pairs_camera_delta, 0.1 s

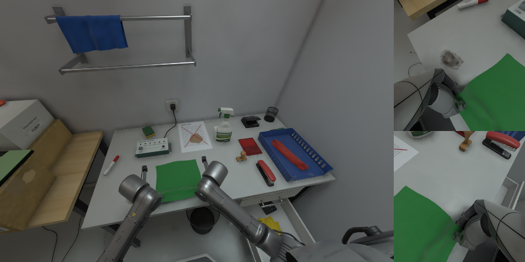R 16 298 720, -65 57 51, 74 31 59, 0, tips 18 44 133, 25 60 136, 7 59 135, -11 64 133. L -180 323 693, 62 40 68, 77 -50 -40, 0, tips 17 -44 134, 26 -59 136, 6 -61 135, -11 -62 132. Base. Head -11 43. Camera 1476, 0 -73 -68

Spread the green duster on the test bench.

R: position x=+0 y=+0 z=+0 grip=+28 thumb thumb_x=-3 thumb_y=-15 thumb_z=+1 index index_x=-1 index_y=+13 index_z=-1 middle middle_x=+0 middle_y=+13 middle_z=+0 ring ring_x=+0 ring_y=+6 ring_z=-1 | L: grip=+28 thumb thumb_x=-2 thumb_y=+15 thumb_z=+1 index index_x=-1 index_y=-14 index_z=-1 middle middle_x=+0 middle_y=-11 middle_z=+0 ring ring_x=+0 ring_y=-8 ring_z=-1 | base forward=+0 left=+0 turn_left=+0.0
